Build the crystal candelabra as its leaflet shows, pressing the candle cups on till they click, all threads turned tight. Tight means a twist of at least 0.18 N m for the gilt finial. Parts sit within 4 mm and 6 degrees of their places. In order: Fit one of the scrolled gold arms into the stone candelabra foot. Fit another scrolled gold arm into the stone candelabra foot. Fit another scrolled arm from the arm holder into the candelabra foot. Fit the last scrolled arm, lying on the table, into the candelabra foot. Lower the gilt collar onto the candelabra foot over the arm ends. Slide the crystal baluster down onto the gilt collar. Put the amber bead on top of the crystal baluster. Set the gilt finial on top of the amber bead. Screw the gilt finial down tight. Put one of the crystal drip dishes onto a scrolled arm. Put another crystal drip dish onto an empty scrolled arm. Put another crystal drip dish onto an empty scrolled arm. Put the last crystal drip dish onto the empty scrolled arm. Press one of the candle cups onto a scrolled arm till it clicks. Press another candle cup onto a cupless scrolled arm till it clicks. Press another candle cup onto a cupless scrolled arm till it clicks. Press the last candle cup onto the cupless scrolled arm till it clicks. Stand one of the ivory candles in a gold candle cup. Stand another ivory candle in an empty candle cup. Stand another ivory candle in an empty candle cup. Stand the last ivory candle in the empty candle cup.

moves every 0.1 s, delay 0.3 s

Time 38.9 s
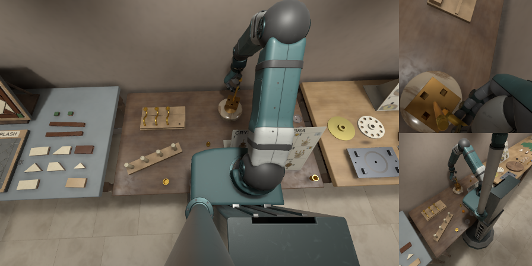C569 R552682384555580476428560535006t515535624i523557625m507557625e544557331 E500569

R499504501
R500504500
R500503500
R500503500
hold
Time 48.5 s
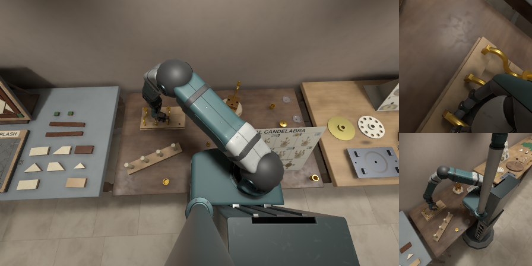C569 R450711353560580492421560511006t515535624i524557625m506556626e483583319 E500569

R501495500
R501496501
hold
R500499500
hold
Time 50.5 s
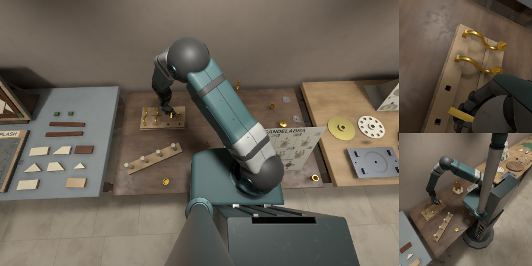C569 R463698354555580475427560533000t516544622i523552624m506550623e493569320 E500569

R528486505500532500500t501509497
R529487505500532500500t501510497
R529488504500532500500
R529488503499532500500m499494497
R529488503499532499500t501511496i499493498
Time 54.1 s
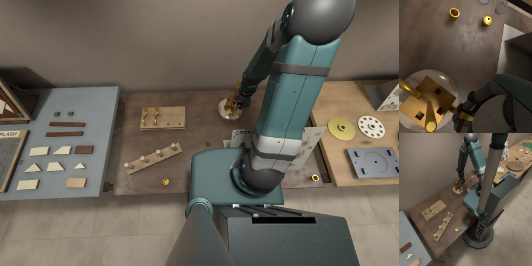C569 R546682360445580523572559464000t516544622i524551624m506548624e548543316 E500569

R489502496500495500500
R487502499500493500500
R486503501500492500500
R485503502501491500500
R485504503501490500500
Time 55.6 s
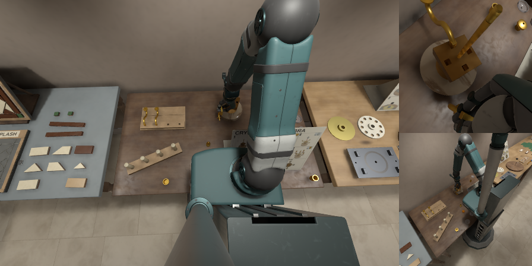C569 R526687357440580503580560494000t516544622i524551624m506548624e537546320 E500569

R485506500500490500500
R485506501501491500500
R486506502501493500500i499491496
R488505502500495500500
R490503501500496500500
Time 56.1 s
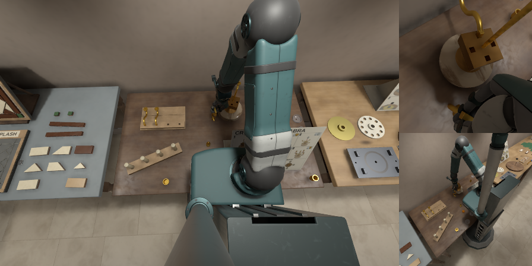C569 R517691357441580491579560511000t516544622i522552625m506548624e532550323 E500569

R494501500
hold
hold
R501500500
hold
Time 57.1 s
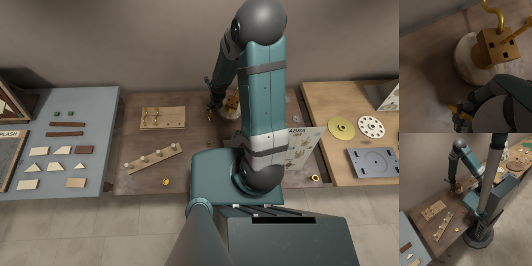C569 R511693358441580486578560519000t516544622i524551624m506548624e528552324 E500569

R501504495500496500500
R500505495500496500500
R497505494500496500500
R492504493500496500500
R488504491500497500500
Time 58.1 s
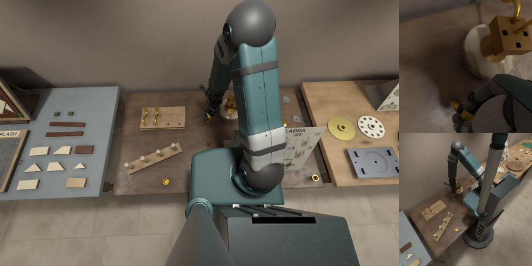C569 R507698351444580478574560529000t516544622i524551624m506548624e523555326 E500569

R485509491
R486510492
R487512492
R488513493t501510496
R489514494t501509497i499494498m500496498
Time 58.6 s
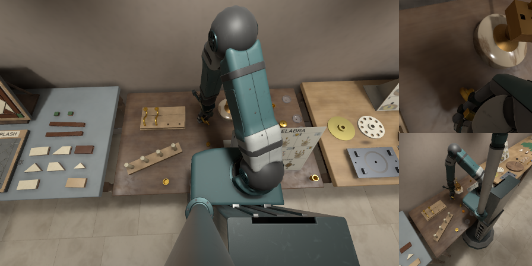C569 R498703346445580476573560532000t516544622i523551625m506548624e516558326 E500569

R490515495500501500500t501511496i499493497m500495497
R493517495500502500500t501509497i499494498m500496498
R495518496500503500500t500504499i499496499m500498499
R497516498500503500500t500503499i499497499
R499513499500503500500
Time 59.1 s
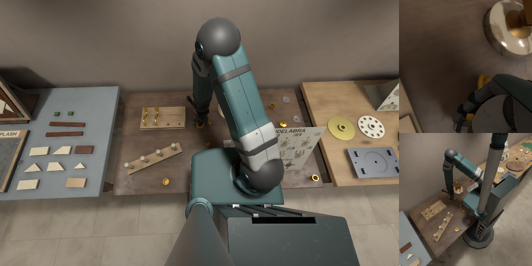C569 R492710343445580476573560531000t516544622i523551625m506548624e509564328 E500569

R500507499
hold
hold
R501499500
R501498501t499497500i500503500m500505500
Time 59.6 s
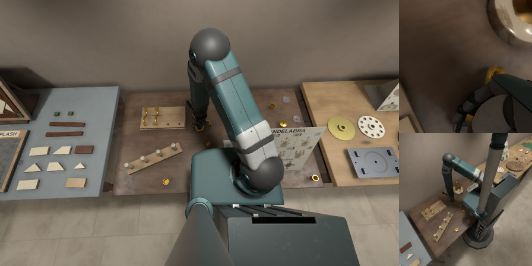C569 R490718341444580479575560528000t516543623i524551625m507548624e505571330 E500569

R500497501t499485501i502514501m501517501
R500497500t499477502i502521501m501525502
R500497499t499478501i500519500m500521500
R500498500i499513499m499513500
R500498500
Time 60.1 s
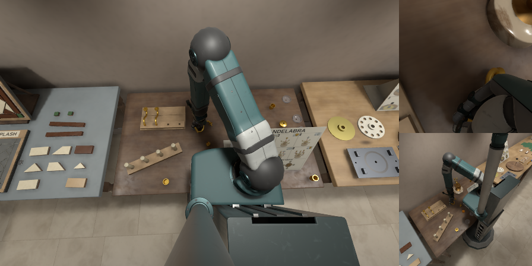C569 R490717342444580479575560528000t516540623i524555625m507554624e506570330 E500569

Rt500498500
R500499500
R500499500
hold
R501498500
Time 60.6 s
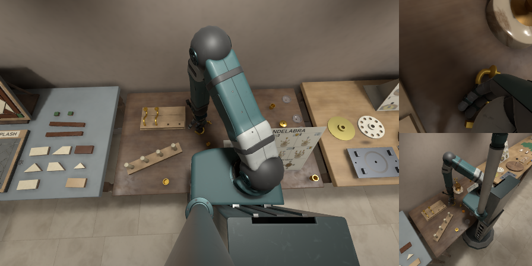C569 R490716342444580479575560528041t515519624i524575625m506575625e506569329 E500569

R501492500
R500485500
R500477500
R500473499
R500476499
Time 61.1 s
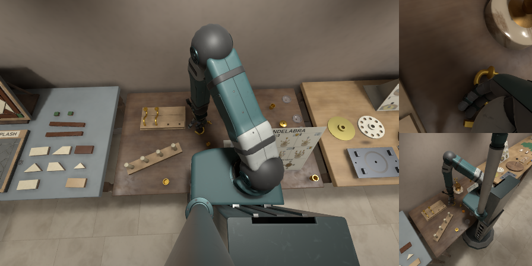C569 R491714341444580479575560528042t515518624i524576625m506575625e506568329 E500569

R500483500
R500491501500500500500
hold
hold
R500500500
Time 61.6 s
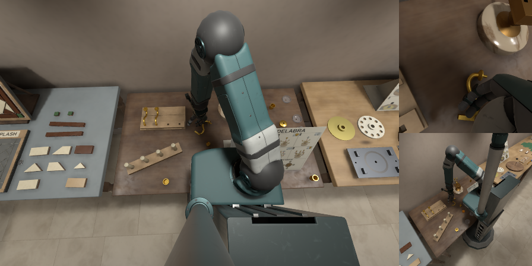C569 R490702341444580479575560528042t515518624i524576625m506575625e510558323 E500569

hold
R504501502500496500500
R508503505500490500500
R509505508500482500500
R508505509500475500500
R507506508500470500500
R507507509500468500500
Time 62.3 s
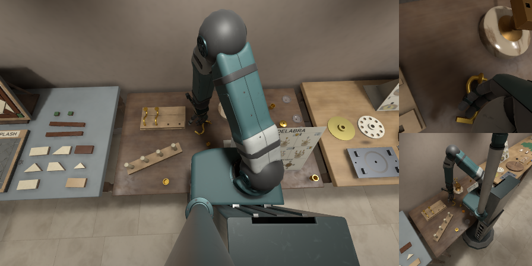C569 R492702342445580475573560533042t515518624i524576625m506575625e511557323 E500569

R507507509500468500500
R506507509500468500500
R504507509500468500500
R503508508500468500500
R502508507501472500500
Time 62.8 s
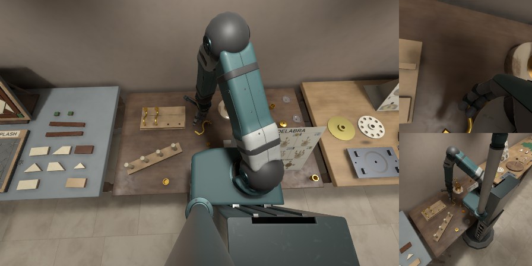C569 R497706346466580450546560565042t515518624i524576625m506575625e514562328 E500569

R501508505501478500500
R501510503500486500500
R501513501500494500500
R502513500
R503511499
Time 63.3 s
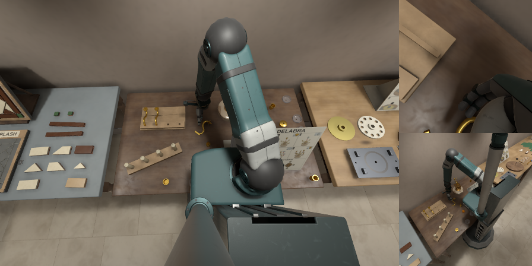C569 R499710349493580440509560579042t515518624i524576625m506575625e514567332 E500569

R505507497500502500500
R507502496500505500500
R508500496500507500500
R507500496500507500500
R507500496500508500500
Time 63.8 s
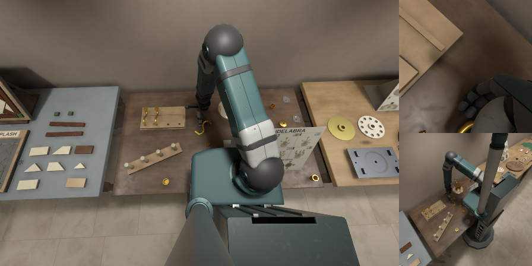C569 R501716350499580440502560580042t515518624i524576625m506575625e514572335 E500569

R507500496500508500500
R507500495500508500500
R506500495500508500500
R506499495500508500500
R506499495500508500500
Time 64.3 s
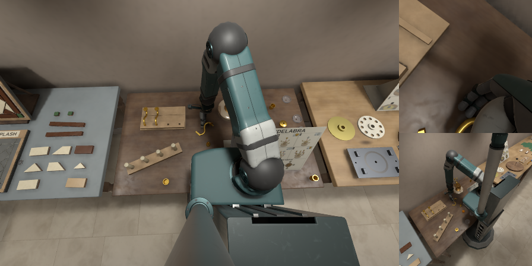C569 R505716347490580441513560579042t515518624i524576625m506576625e517571335 E500569

R506500494500508500500
R506500493500508500500
R506500494500508500500
R506500493500508500500
R505500492500508500500
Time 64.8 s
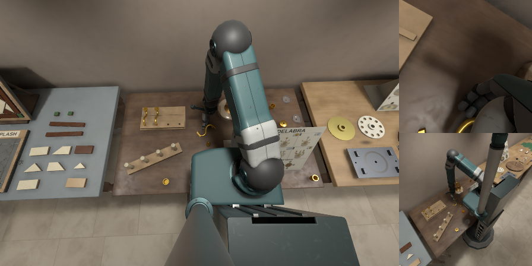C569 R507716345481580443525560576042t515518624i524576625m506576625e519570335 E500569

R505500492500508500500
R504500492500508500500
R504500492500508500500
R504500491500508500500
R504500491500508500500
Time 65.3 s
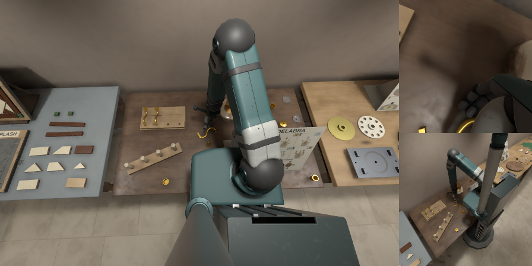C569 R510716341473580447536560571042t515518624i524576625m506576625e520569335 E500569

R503500490500508500500
R502500490499507500500
R501500489499507500500
R501500491500507500500
R501500494
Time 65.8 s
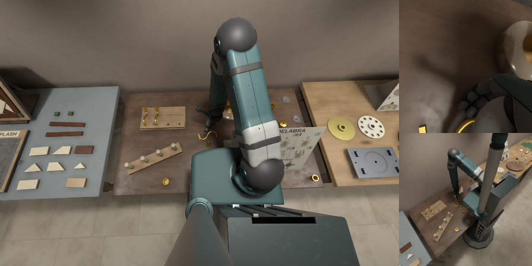C569 R511716336465580452546560565042t515518624i524576625m506576625e521568335 E500569

hold
hold
hold
R500498503500501500500
R501496505
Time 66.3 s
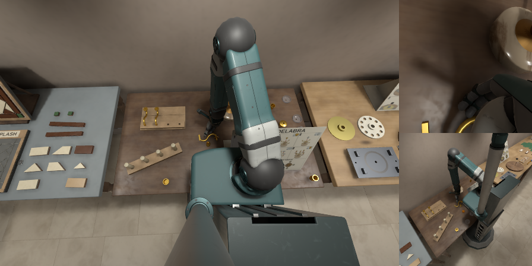C569 R512716333461580454552560561042t515518624i524576625m506576625e521568335 E500569

R501490503
R501485501
R500483500
R500484499
R500490500
hold
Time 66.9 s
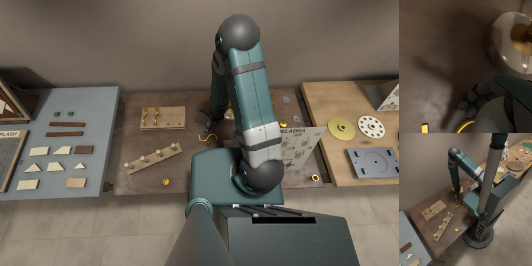C569 R512712334460580455552560560042t515518624i524576625m506576625e522565333 E500569

R500500500
hold
R499500500t500506500i500496500m500495500
R492498501500497500500
R484495503500492500500m500495500
R474491506500484500500t500501500i500501500m500499500
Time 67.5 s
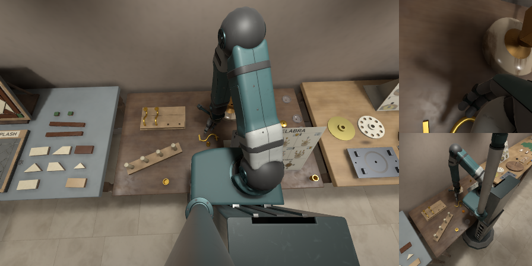C569 R512708334460580455552560560042t515518624i524576625m506576625e522560330 E500569

R466488508500476500500t500505499i499498500m500498499
R463486509500471500500t500501500i500497500m500499500
R463485508500469500500t500505499i500498500m500497499
R464485508500468500500t501510498i500495500m500494499
R463485509500468500500t500501500i499500500m500499500
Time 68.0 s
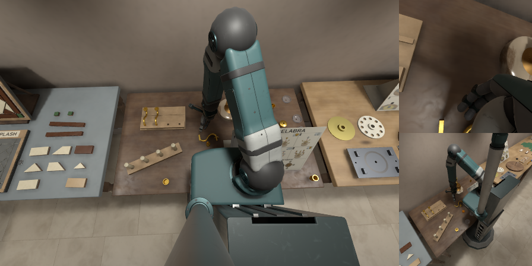C569 R504705336469580449541560568033t515523624i524573625m506571625e516558326 E500569

R463486508500468500500t500496501i500500501m500502501
R462487508500467500500i500501500
R461488508500468500500
R460490508500468500500
R459492508500468500500
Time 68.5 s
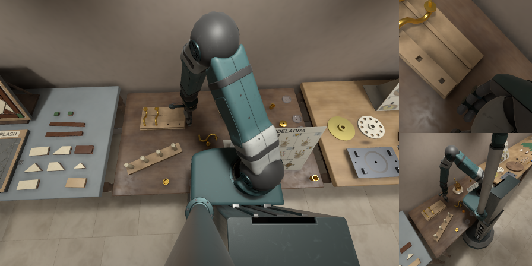C569 R483696340506580440492560579024t515529624i523569625m506567625e506556319 E500569

R459494507500468500500
R459498507501468501500
R459501507501468501500
R459505507500468500500
R459509507500469500500
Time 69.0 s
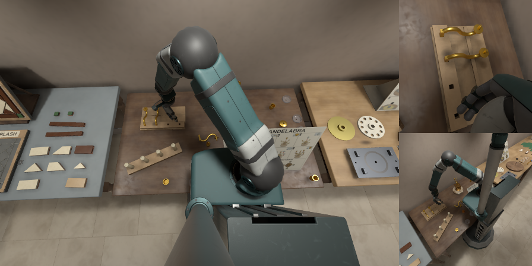C569 R463691345540580454448561560029t515525624i524569625m506569625e495561315 E500569

R460512507500472500500
R462513506500477500500
R471513504500485501500
R482511503501493501500
R492506502
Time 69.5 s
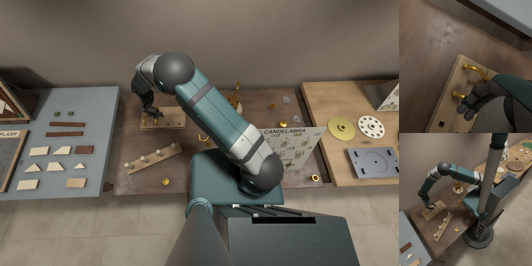C569 R441694350558580483423561521029t515525624i524569625m506569625e483575314 E500569

hold
R501501499500500500500
hold
R500501500
R500507500
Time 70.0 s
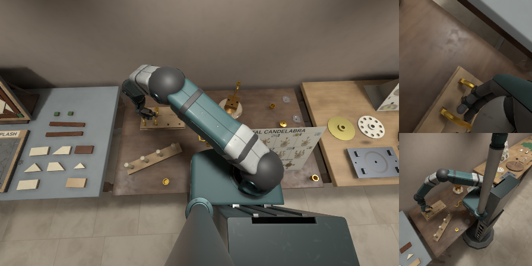C569 R432699352560580492421560510029t515525624i524569625m506569625e478584314 E500569

R501515500
R501519500
R501519501
R501516500
R500511500
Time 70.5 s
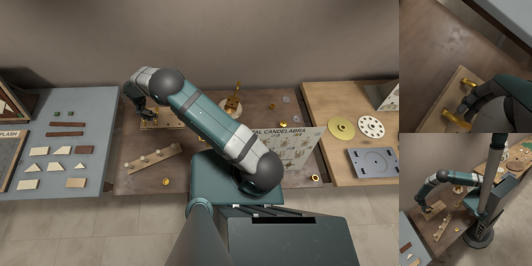C569 R433701352560580492421560510029t515525624i524569625m506569625e478586315 E500569

R500505500
hold
hold
R500500500
Rt500506500i500496500m500495500
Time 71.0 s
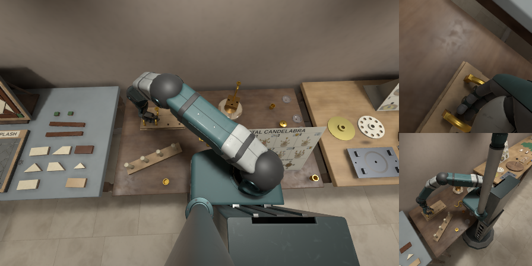C569 R433710352560580492421560510029t515525624i524569625m506569625e477592316 E500569

R500502500
R500503500m500495500
Rt500505500i500496500m500495500
Rt500504500i500496500m500495500
Rt500504500i500496500m500495500
Rt500504500i500496500m500495500
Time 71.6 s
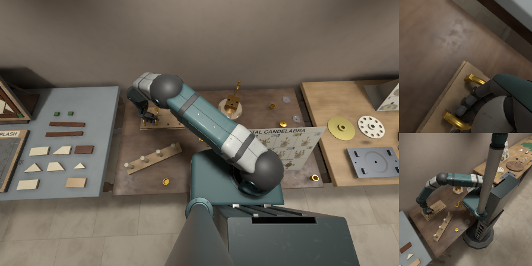C569 R433710352560580492421560510020t515530624i524565625m506565625e477592316 E500569

Rt500504500i500496500m500495500
Rt499500500i500496500m500499500
Ri500496500
Rt500504499i500499500m500497499
Rt501512496i499497498m500493497
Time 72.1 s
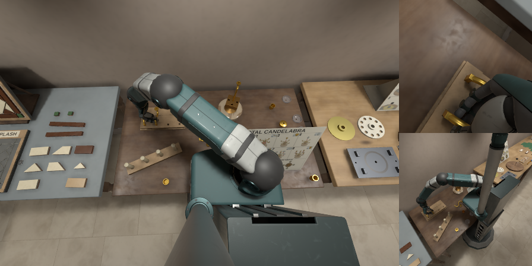C569 R433710352560580492421560510010t515534625i524560625m506559626e477592316 E500569

Rt502516495i499496498m500492497
Ri499495498
hold
Rt501512496i499494498m499492496
hold
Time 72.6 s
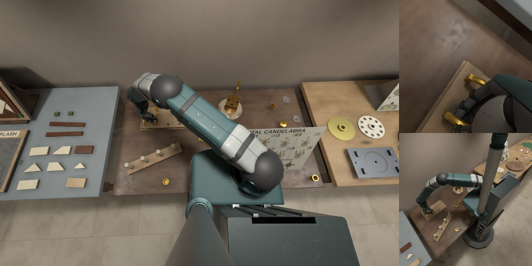C569 R433710352560580492421560510007t515536624i523558625m507558626e477592316 E500569

R500498500
R500496500
R500495500
R501495500
R501496500
hold
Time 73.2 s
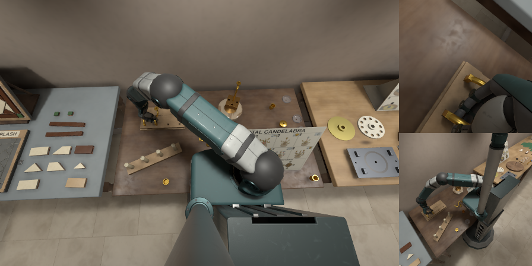C569 R433710352560580492421560510005t515537624i524558625m507557626e477592316 E500569

Rt502512496
Rt502514495i499493498m499491496
Rt502511496i499494498m499493497
R500501500t500504499i500498499m500498499
R500503500t500499500i500501500m500501500
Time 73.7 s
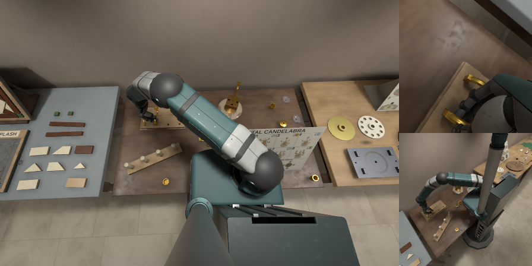C569 R433709352560580492421560510005t515537624i524558625m507557626e477591316 E500569

Rt500497500i500504500m500503500
Rt500495500i500505500m500505500
R500500499t500492500i500508500m500508499
R500501499t500494500i500504500m499507499
Rm499503499
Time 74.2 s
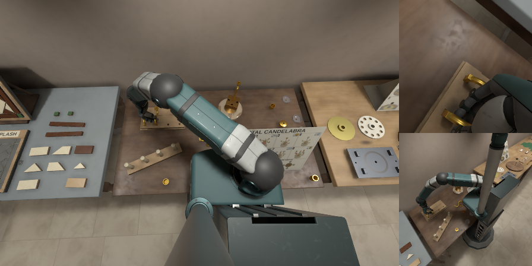C569 R433709352560580492421560510009t515535624i524560625m507559626e477591316 E500569

Rm499500500
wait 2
R500501500t500504500i500497500m500496500
R500502500m500495500
Ri500497500
Rt500503500i500497500m500495500
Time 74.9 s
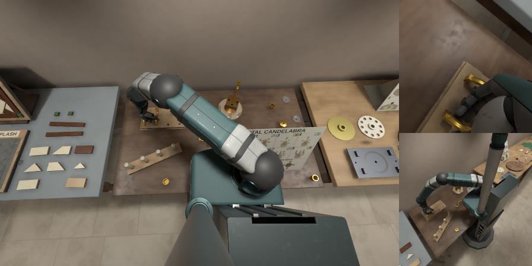C569 R433710352560580492421560510022t515528624i524566625m506566625e477592316 E500569

Rt500503500i500497500m500495500
Rt500503500i500497500
Rt500499500i500496500m501500500
hold
Ri500496500
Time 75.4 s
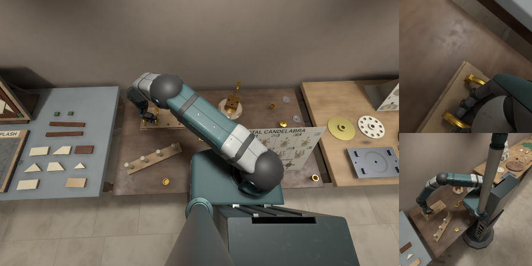C569 R433710352560580492421560510012t515533624i524561625m506559625e477592316 E500569

Ri500496500
Rt501507498i499498499m499496498
Rt501512496i499497498m499494497
R501500500t501511497m499495498
Rt501511497i499495498m500495498
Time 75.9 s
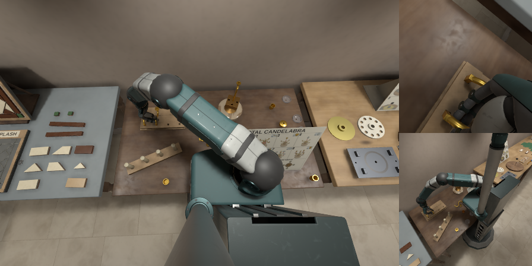C569 R433710352560580492421560510012t515531624i524557626m507559625e477592316 E500569

R500498500
R500497500
R500495500i499494498m499494498
R500494501
hold
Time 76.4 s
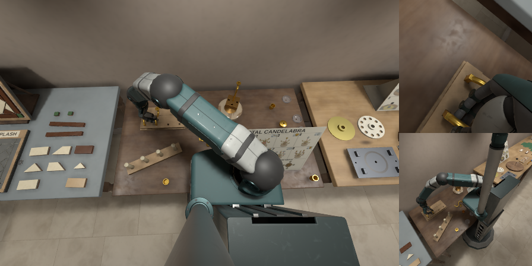C569 R433710352560580492421560510008t515535623i523558625m507558625e477592316 E500569

R500498500
Rt501512497m500493497
Rt502514496i499493498
Rt502515495i499492497m500492496
R500498500m499492496
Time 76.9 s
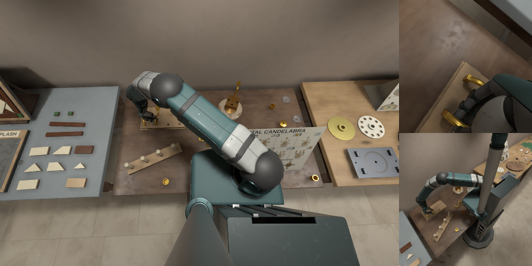C569 R433708352560580492421560510008t515535624i523558625m506558625e477591316 E500569

R500496501
R501495501
R501494501
R502489500
R505485501500502500500
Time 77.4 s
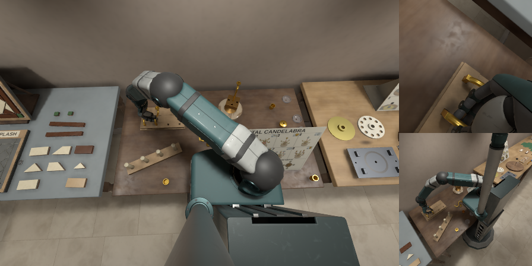C569 R433707353560580492421560510007t515535624i524557625m506558625e477590316 E500569

R515487502500505500500
R526490504500510500500
R535489507500518500500
R539486508500526500500
R538484507500531499500
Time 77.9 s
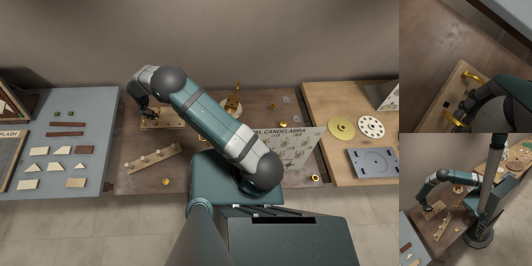C569 R436702353559580490421560513007t515535624i524557625m506558625e479584316 E500569

R536484507499532499500
R534485506500532499500
R534485506500532500500
R534485505500532499500
R534485505499532499500
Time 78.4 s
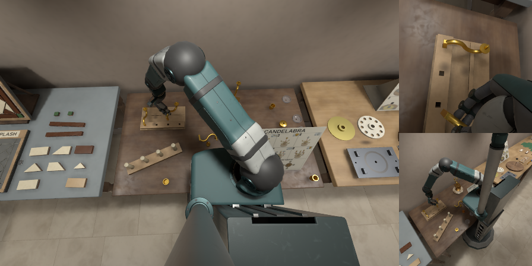C569 R455695356549580464436561547007t515535624i524557625m506558625e491571320 E500569

R535486505500532499500
R535486504500532499500
R534487504500532499500
R534488503500532499500
R535489503500532499500
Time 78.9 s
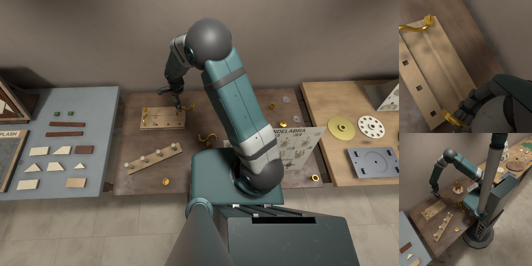C569 R474687357516579441479561577007t515535624i524557625m506558625e504559321 E500569

R535490503500532499500
R536491502500532499500
R536492501499532499500
R535493501499532499500
R534495501500532499500
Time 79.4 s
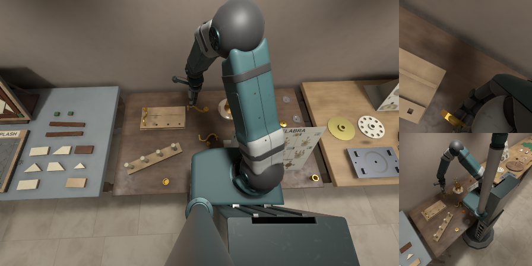C569 R491681359480579442527561575007t515535624i524557625m506558625e516551319 E500569

R534496501500532499500m499491496
R535497500500532499500
R535498500500532499500
R534500500499532499500
R534501500499532499500
